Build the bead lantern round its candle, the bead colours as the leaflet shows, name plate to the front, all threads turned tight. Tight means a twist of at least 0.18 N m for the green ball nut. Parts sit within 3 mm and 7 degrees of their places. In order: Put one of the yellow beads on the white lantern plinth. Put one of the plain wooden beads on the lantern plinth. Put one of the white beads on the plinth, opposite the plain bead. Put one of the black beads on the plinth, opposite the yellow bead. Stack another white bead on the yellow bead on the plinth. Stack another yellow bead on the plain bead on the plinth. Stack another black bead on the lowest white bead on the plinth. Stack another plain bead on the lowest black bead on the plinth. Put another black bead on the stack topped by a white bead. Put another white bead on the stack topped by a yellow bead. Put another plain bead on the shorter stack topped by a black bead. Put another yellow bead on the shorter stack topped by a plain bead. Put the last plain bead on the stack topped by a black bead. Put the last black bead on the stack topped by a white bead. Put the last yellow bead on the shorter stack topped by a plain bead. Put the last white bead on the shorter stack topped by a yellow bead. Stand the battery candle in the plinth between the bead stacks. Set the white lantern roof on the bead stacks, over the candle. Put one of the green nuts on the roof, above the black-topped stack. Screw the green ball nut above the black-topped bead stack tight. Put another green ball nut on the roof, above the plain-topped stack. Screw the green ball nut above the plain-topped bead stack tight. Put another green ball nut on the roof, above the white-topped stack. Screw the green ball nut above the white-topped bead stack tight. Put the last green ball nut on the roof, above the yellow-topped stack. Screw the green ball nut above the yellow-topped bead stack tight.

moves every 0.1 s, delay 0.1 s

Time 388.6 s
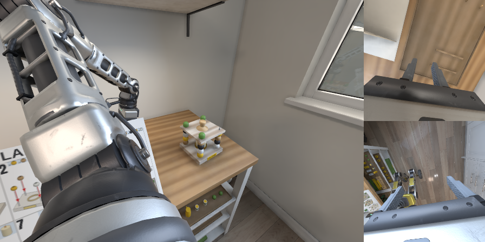C530 R599508181500600500547500412110e549480136 L434587369480597485439500579038e435491320 E562530

L461508467497471503500
L460509466497472502500
L460509465496473502500
L461509465496473502500e501502503
L461509466496472501500e506503510
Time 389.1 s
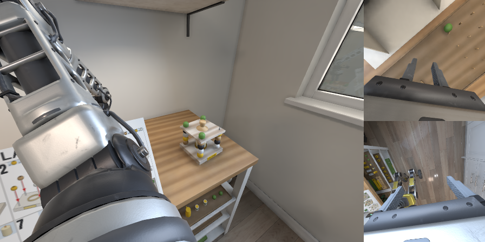C530 R599508181500600500547500412110e549480136 L413592350489595470406500535038e430491315 E562530

L461508467496473501500e503509513
L463508469496475500500e496514510
L468507472497478500500e488516503
L475508478497482500500
L483511484498487500500
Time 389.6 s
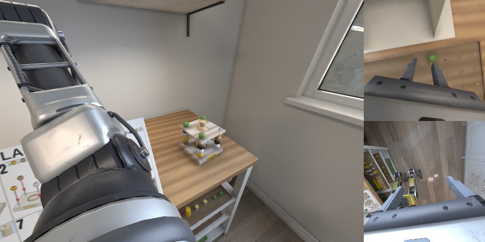C530 R599508181500600500547500412110e549480136 L391597331507592461402500483038e427498319 E562530

L490513491499493500500
L496512497
L499508500
L499503500500500501500
L500501500
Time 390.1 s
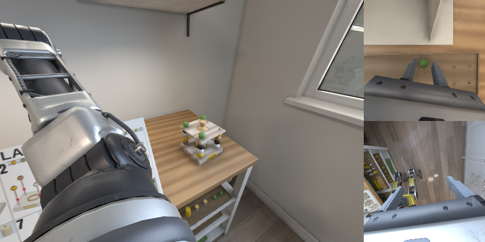C530 R599508181500600500547500412110e549480136 L387603328511591461404500473038e425503320 E562530

hold
hold
hold
L499501499
L499501499500500499500
L500501500
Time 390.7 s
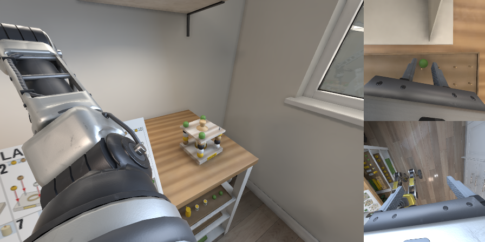C530 R599508181500600500547500412110e549480136 L387603328511591461404500473038e424503320 E562530

hold
hold
L500507500
L500513500
L500517501
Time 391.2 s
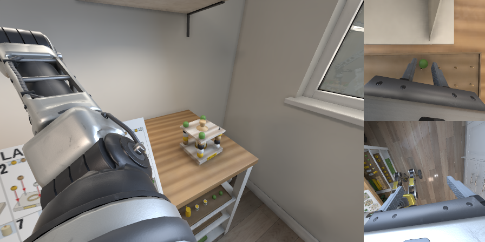C530 R599508181500600500547500412110e549480136 L387605328511591461404500473038e424504321 E562530

L500517501
L500513500
L500508500500500501474
hold
hold
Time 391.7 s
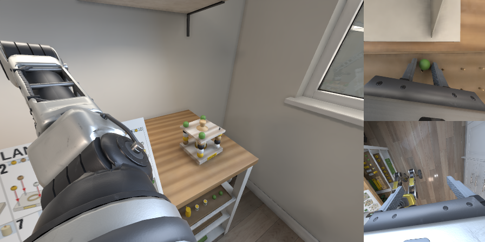C530 R599508181500600500547500412110e549480136 L387612328511591461404500473026e423510323 E562530

hold
L500499500
L500493500
L500485500e500489494
L501472501500501500500e504480491
L503461504500503500500e510473491
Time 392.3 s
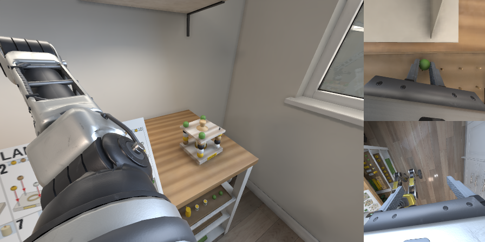C530 R599508181500600500547500412110e549480136 L387608328511591461404500473026e424504321 E562530

L509455511500509499500e516470493
L516456519500515499500e520470495
L522466526499521500500e523476500
L527477532499526500500
L530486536500528499500
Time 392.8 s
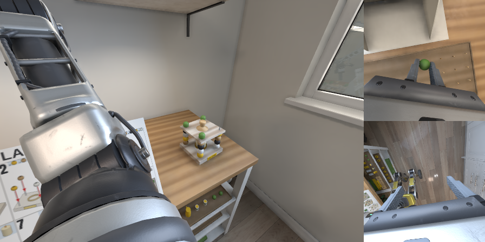C530 R599508181500600500547500412110e549480136 L394587336501591459400499496026e433492319 E562530

L530490537500529499500
L530492537500529500500
L530492537500529500500e514495506
L530492537500529499500
L529492537501529499500
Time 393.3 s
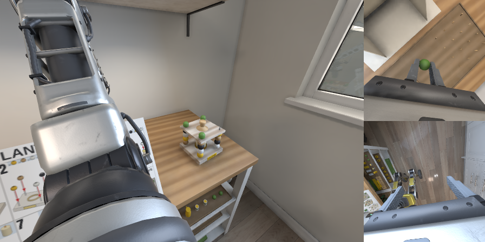C530 R599508181500600499547500412110e549480136 L412580358478591465416500554026e445487324 E562530

L530493536501529500500
L530492536500529500500
L530492536500529500500
L530492535500529500500
L531493532500529500500
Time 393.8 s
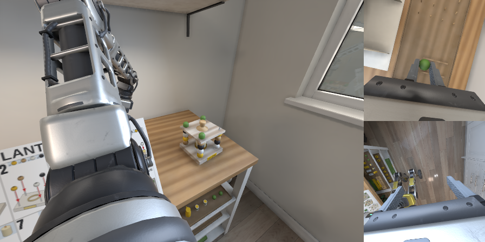C530 R599508181500600500547500412110e549480136 L427576377464591481453500588026e451487327 E562530

L533493529500529499500
L533493527501529499500
L534493524501529500500
L535494521500529500500e502500500
L536495518500529500500
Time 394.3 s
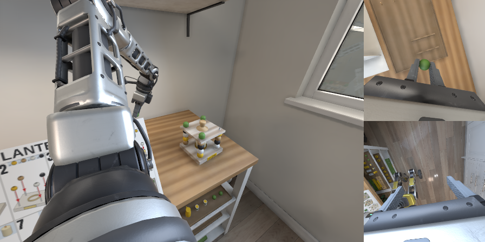C530 R599508181500600500547500412110e549480136 L445572392459591503508500600026e456487329 E562530

L537495515500529499500
L537494512500530499500
L538495509500530500500
L540496506500529500500
L541496502500529499500
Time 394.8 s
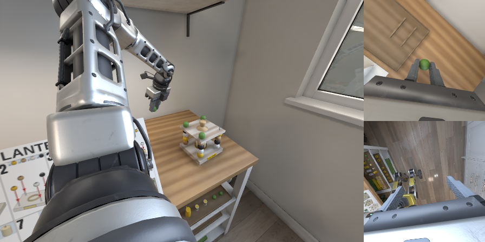C530 R599508181500600500547500412110e549480136 L466569400467591524561501579026e456486329 E562530

L541497499500529499500e488506501
L542497496500529500500e487508502
L543497494500529500500
L544497490500529499500
L545498486500529499500
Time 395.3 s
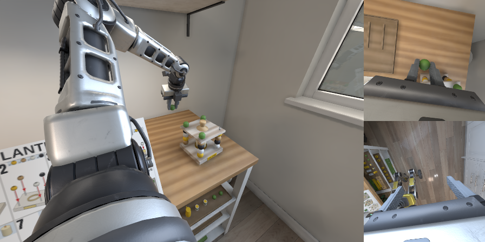C530 R599508181500600500547500412110e549480136 L492567399487591539596501529026e453488329 E562530

L546499483500529500500
L548499480500529500500
L548499478500529499500
L548499477499529499500
L547500476499529500500
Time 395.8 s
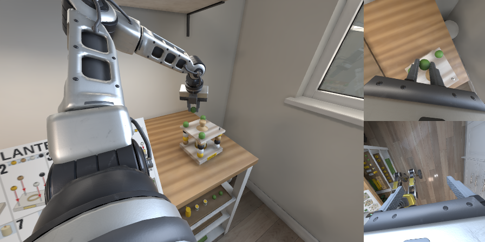C530 R599508181500600500547500412110e549480136 L518566388511591540596500473026e455491333 E562530

L546501476500528500500
L542501479500525499500
L534505483499521499500
L523514489499514499500
L513521494500508499500
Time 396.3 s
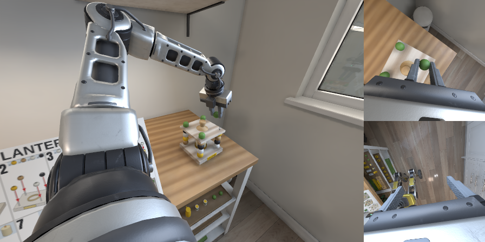C530 R599508181500600500547500412110e549480136 L540568377527592530574500433026e462495338 E562530

L505519497
L501513499500501500500
L500506500
hold
L500500500
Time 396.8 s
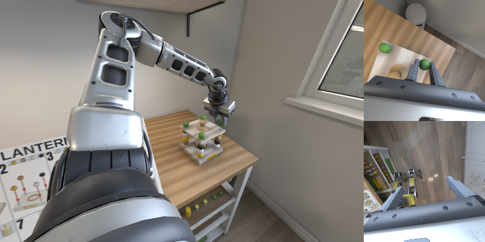C530 R599508181500600500547500412110e549480136 L543575376529591528570500429026e464497339 E562530

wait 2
L500501500
L500503500
L500505500
L499506500
L499505501
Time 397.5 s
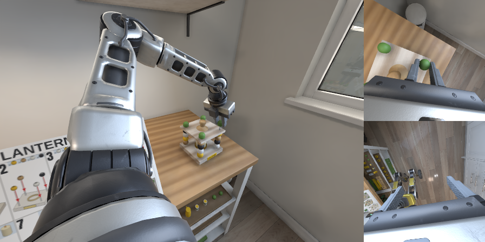C530 R599508181500600500547500412110e549480136 L543576376529591529570500429026e464497339 E562530

L500505501
L500505500
L500505500
L500505500
L500505500
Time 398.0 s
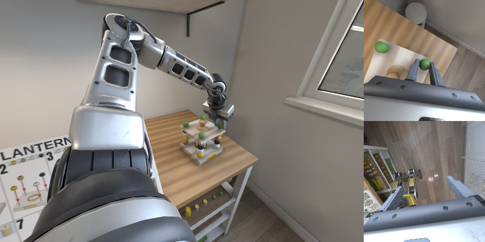C530 R599508181500600500547500412110e549480136 L543579376529591529570500429026e465498340 E562530

L500505500
hold
hold
L500501499500505500500
L500501499500511500500
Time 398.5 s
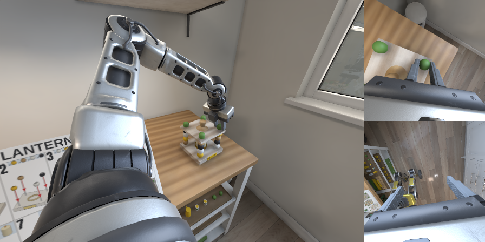C530 R599508181500600500547500412110e549480136 L543581376529591529570500429026e465498340 E562530

L500501499500515500500
L500501499500518500500
L500501499500519500500
L500501499500519500500
L500501499500518500500
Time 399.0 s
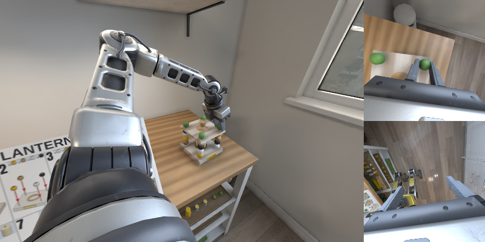C530 R599508181500600500547500412110e549480136 L543581376536591520548500412026e459506343 E562530

L500501499500518500500
L500501499500515500500
L499501499500511500500
L499501499500507500500
L499501499499503500514
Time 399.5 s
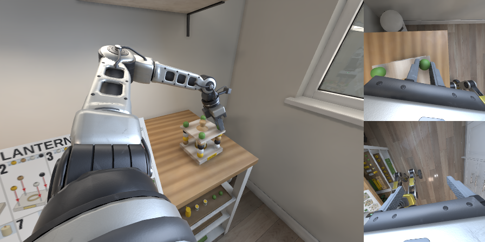C530 R599508181500600500547500412110e549480136 L543581376540591509521500402026e456512345 E562530

hold
hold
hold
L501499501500499501500
L501499500500496504500
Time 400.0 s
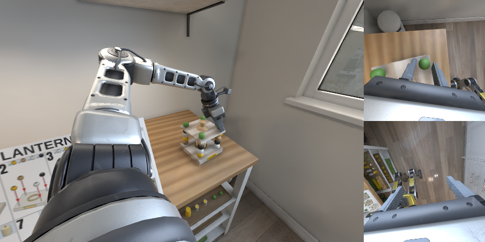C530 R599508181500600500547500412110e549480136 L543581376540591507518499402040e456513345 E562530

L500500500499493507500
L499500500497490510500
L499500500496488512500
L499500500496488512500
L500499500495488512500
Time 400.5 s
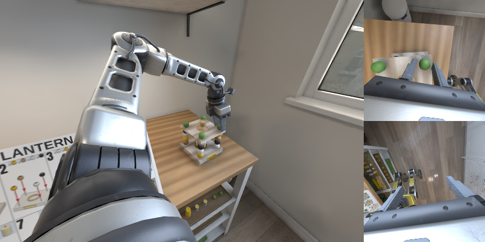C530 R599508181500600500547500412110e549480136 L542581376523597508535500406040e466505344 E562530

L499499500495488512500
L500500499495489511500
L500500499495490509500
L500500500496493506500
L500500500498496503500
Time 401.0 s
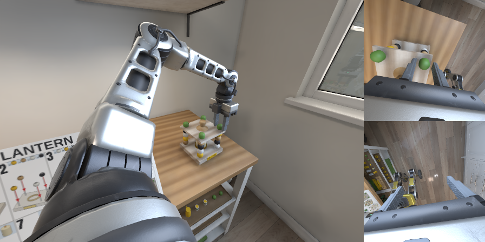C530 R599508181500600500547500412110e549480136 L542581375502600501554500416040e480501343 E562530

hold
hold
L499500501500478500496
L499500501500456500500
L501499500500448500500
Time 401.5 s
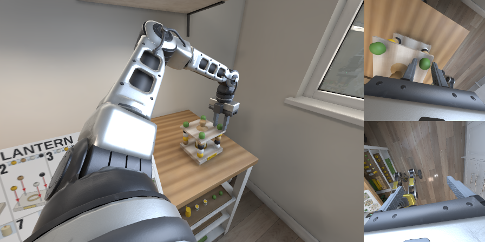C530 R599508181500600500547500412110e549480136 L542581375500600500573500432036e483501342 E562530

L500500500500447500500e503497498
L500500500500448500500e498502501
L499501500500448500500e500501501
L500500500500447500500e500500500
L501499500500447500500e501500500
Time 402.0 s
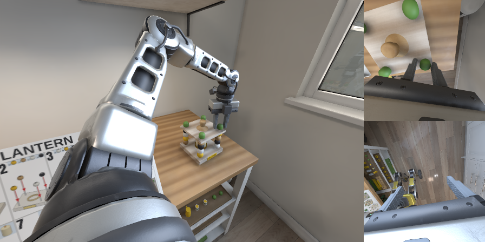C530 R599508181500600500547500412110e549480136 L542581375500600500594500535036e485499341 E562530

L500500500500448500500e500500500
L500500500500449500500e500500500
L500500500500458500500e499501501
L500500500500471500500
L500500500500484500500
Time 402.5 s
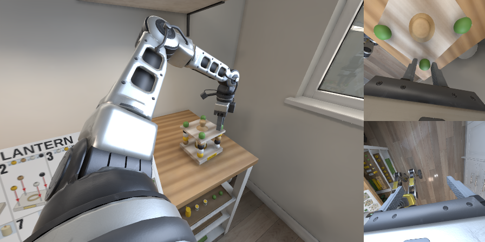C530 R599508181500600500547500412110e549480136 L542581376500600500537500593036e485499341 E562530

L500500500500495500476
hold
hold
hold
L499500499500504500500
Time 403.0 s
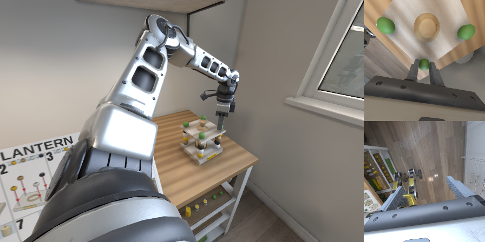C530 R599508181500600500547500412110e549480136 L542581376500600500533499594026e485499341 E562530

L499500499500523500500
L499500499499543501500
L499500500500552501500
L499500500500554500500
L499500500500554500500
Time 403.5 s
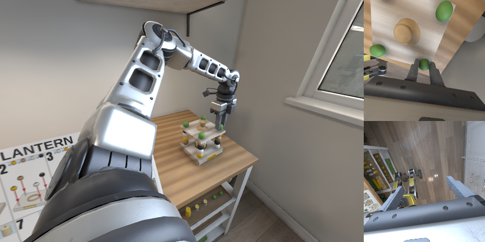C530 R599508181500600500547500412110e549480136 L542581375500600500583500555026e483501342 E562530

L499500501500553500500e493511506
L499500501500553500500
L499500501500554500500
L499501500500554500500
L499501501500553500500
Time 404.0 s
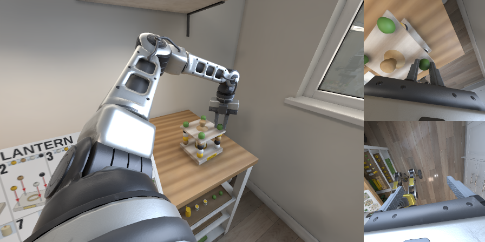C530 R599508181500600500547500412110e549480136 L542581375500600500585500448026e479507345 E562530

L499501501500553500500e496509504
L499500501500553500500
L499501501500554500500
L499501501500554500500
L498501501500553500500
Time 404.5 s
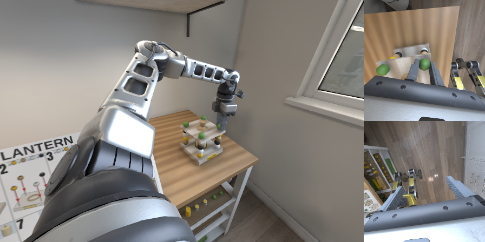C530 R599508181500600500547500412110e549480136 L542581375500600500510500400026e478510347 E562530

L498501501500553500500e496508503
L499501501500554500500
L498501501500554500500
L498501501501553500500
L499501501501553500500
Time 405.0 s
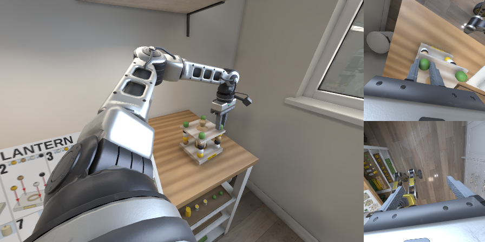C530 R599508181500600500547500412110e549480136 L542581375501600500420500440026e477513348 E562530

L499501501500553501500e499507502
L499501501500552501500
L499501501500542500500
L499501501500530500500e501496499
L499501501500516500500
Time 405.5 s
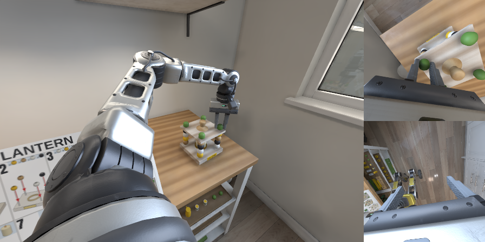C530 R599508181500600500547500412110e549480136 L542581375500600500403501525026e476515349 E562530

L499501501500505500500
hold
hold
L499500501500500501510
hold
L499501500500499500500
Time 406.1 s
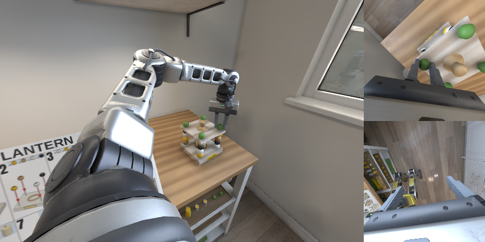C530 R599508181500600500547500412110e549480136 L542581375500600500406500535030e476514348 E562530

hold
L501500500500486500500
L501499500500463500500
L500499500500447500500
L500500500501442500500
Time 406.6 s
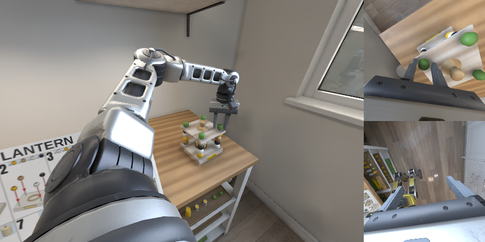C530 R599508181500600500547500412110e549480136 L542581375500600500400500508036e477513348 E562530

L500500500500441500500
L500500500500441500500e502495498
L500500500500442500500
L500500500500442500500
L501500500500441500500
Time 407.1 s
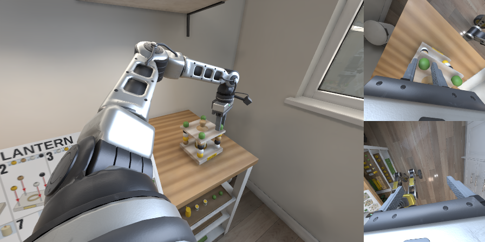C530 R599508181500600500547500412110e549480136 L542581375500600500459500409036e478509346 E562530

L500500500500441500500e503495498
L500500500500442500500
L500500500500442500500
L500499500500441500500
L500500500500441500500
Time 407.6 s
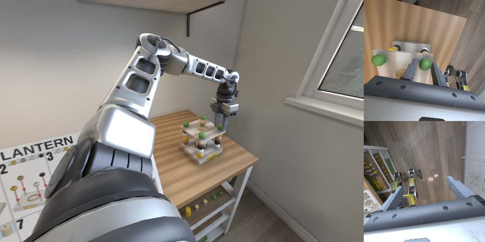C530 R599508181500600500547500412110e549480136 L542581375500600500555500417036e480506345 E562530

L500500500500442500500
L500500500500442500500e506492495
L500500499500441500500
L500500500500441500500
L500500500500442501500e507493495
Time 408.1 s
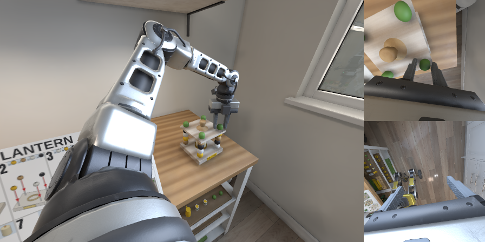C530 R599508181500600500547500412110e549480136 L542581375501600500597500525036e485499341 E562530

L500500500500442500500e503497498
L500500500500448500500e499501501
L500499500500460500500
L500500500500475500500e498503502
L500500500500489500500
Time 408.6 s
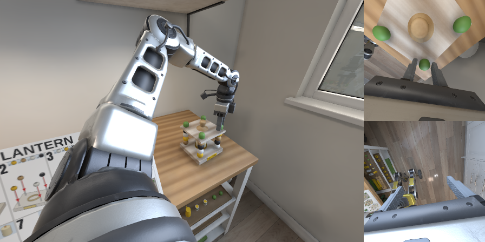C530 R599508181500600500547500412110e549480136 L542581375500600500543500590036e485498340 E562530

L499500500499498500476
hold
L501500500500500500500
hold
L500500500500514500500e496504503
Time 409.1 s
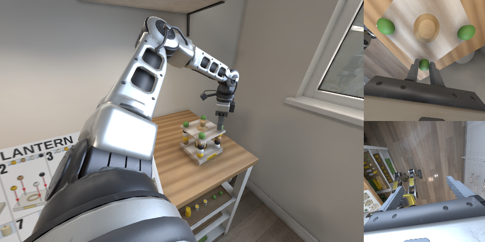C530 R599508181500600500547500412110e549480136 L542581375500600500534500594026e485499341 E562530

L500500500500538500500
L500500500500553500500
L500500499500557500500
L500500499500558500500
L500500499500559500500e492511506
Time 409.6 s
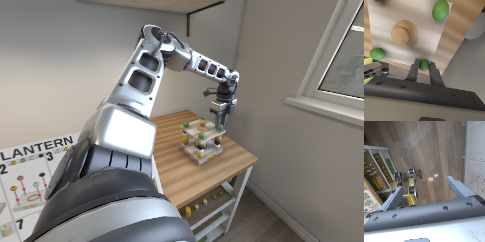C530 R599508181500600500547500412110e549480136 L542581376500600500587500550026e482503343 E562530

L499500500500559500500
L499500500500559500500
L499501500500559500500
L499501500500558500500
L498500501500558500500
